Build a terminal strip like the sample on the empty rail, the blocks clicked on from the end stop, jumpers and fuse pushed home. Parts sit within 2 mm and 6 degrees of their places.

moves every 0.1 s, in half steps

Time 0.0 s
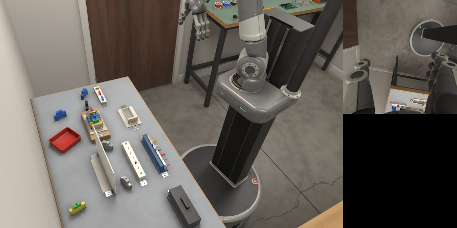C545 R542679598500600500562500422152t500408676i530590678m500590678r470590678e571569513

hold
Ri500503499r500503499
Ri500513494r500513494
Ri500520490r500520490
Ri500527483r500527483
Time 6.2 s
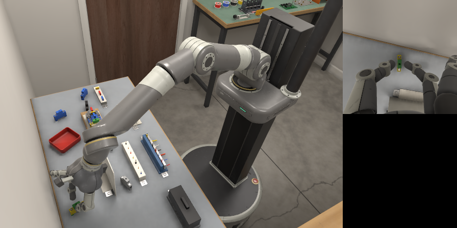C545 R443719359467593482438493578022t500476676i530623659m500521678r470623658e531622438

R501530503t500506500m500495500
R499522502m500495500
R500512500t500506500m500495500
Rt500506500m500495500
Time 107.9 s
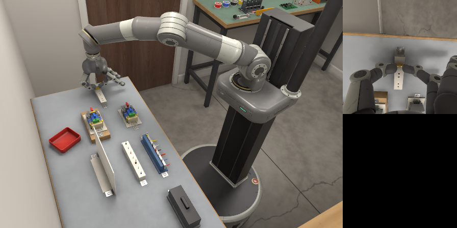C545 R427726515500600500588500548011t500481659i530624658m500516660r470621660e512622479

R500502500t500501498i500497502m500495497r500501499
Ri500495504r500498501
Rt500503498i500495505m500494498r500497502
Rt500504498i500497502m500494498r500497502
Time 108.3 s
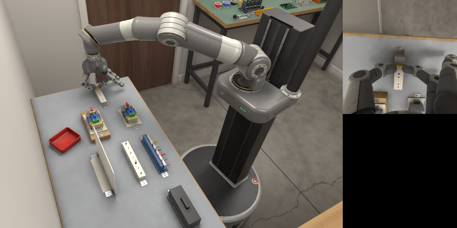C545 R427726515500600500588500548011t500481658i530616664m500515660r470615665e512622479

Rt500505498i500497502m500493497r500498501
Ri500493505r500499501
Ri500492505m500492496r500499500
R500498500i500492505r500500499
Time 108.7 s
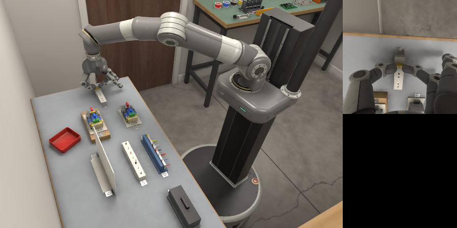C545 R427726515500600500588500548011t500481658i530610668m500515660r470609669e512622479

R503486499i500492505r500499500
R508470493i500492505r500493504
R531458471m500493497r500492505
R556452448r500492505
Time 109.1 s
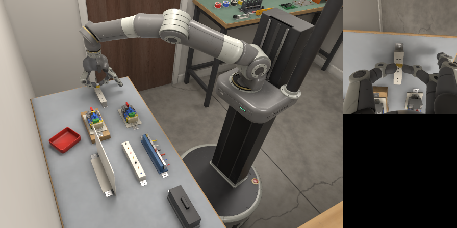C545 R430721513500600500588500548011t500481658i530601674m500515660r470604672e515616476

R573454428
R581458418
R583462412
R586466412
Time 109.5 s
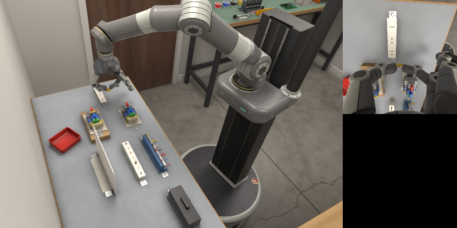C545 R447711496499600500588501548011t500481658i530600675m500515660r470599675e531599463

R588472413
R586480416
R574498435
R560516457
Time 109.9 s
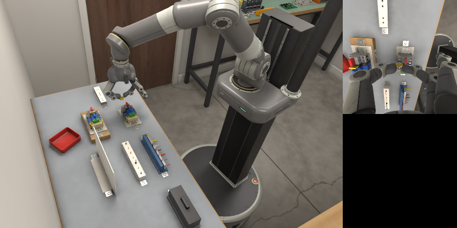C545 R465707478499600500588501548011t500481658i530600675m500515660r470599675e548589455

R539532482
R521538499
R509526505
hold
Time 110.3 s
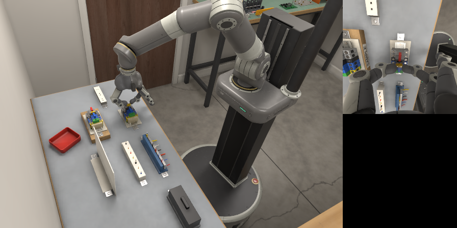C545 R471714476500600500588500548011t500481658i530600675m500515660r470599675e549589453

hold
hold
R500506500t500507496i500501499m500491495r500501499
R500510500t500510495m500486493
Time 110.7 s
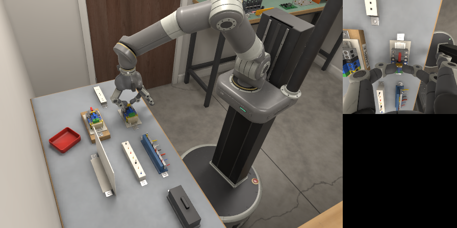C545 R471714476500600500588500548011t500481658i530600675m500515660r470599675e549589453

R500510500499498502500t500510494i500500499m500485492r500500499
R500510500t500511494i500498501r500498501
R500510500500500500500i500496502m500484492r500496501
R500514500i500495502r500496502
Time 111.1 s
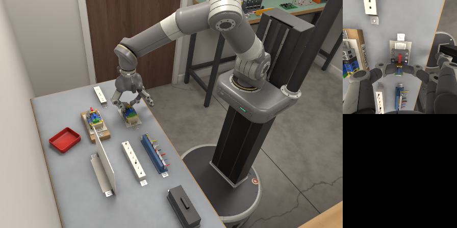C545 R471716476499600500588501548011t500481658i530598675m500515660r470598675e548590453

R500518500
R501522498
hold
hold
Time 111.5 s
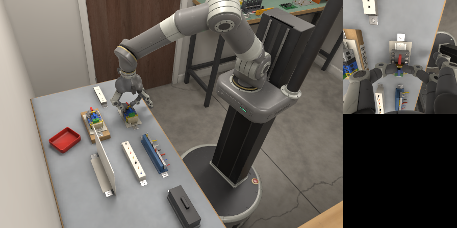C545 R471718476499600500588501548011t500481658i530594676m500515660r470595676e547590452

hold
R503506499t500508496m500487494
R501502498t500503499m500495498
R501500498t500499500m500501500
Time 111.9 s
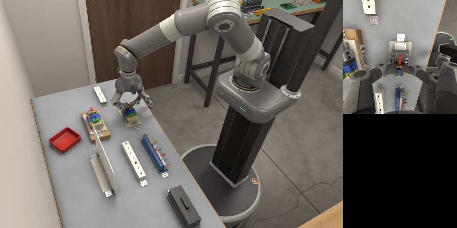C545 R471718476499600500588501548011t500481658i530594676m500515660r470595676e548590452

R500498500t500498500m500502500
R500484500t500496500m500504500
R501466503t500498500i500506497m500503500r500505497
R506442510t500491500i500516491m500510500r500517491e527468523
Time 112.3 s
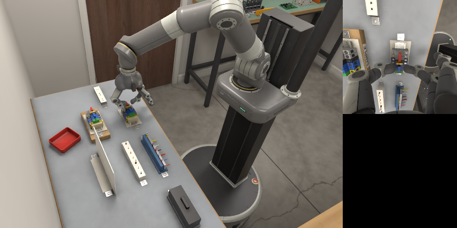C545 R471712477499600500588501548017t500478658i530597675m500519660r470598675e549589453

R510420523t500489500i500517491m500512500r500519489
R511410531i500516490r500518489
R514414530501502498500i500513491m500506500r500513490
R512436524i500512491r500510492
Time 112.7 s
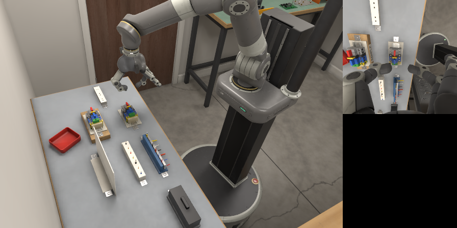C545 R474694483499600500588501547038t500468658i530617663m500530660r470619661e558579460

R506462519i500509493
R502484510r500503497
R499496502r500502498
R500500500i500501499
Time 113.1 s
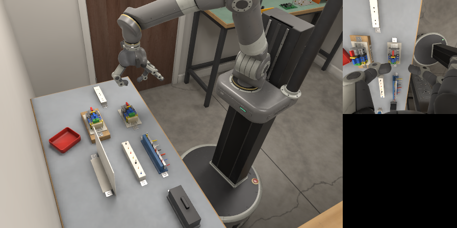C545 R475690485500600500588500547040t500467658i530624658m500531660r470624657e561577462

hold
hold
hold
hold
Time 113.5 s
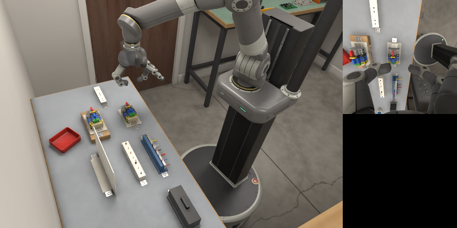C545 R475690485500600500588500547040t500467658i530624657m500531660r470625657e561577462

hold
hold
hold
hold
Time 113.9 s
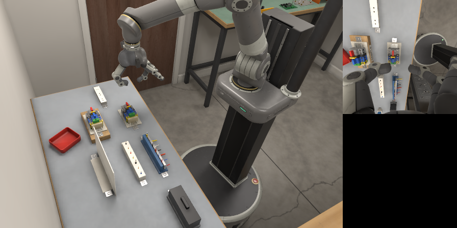C545 R475690485500600500588500547040t500467658i530624657m500531660r470625657e561577462

done
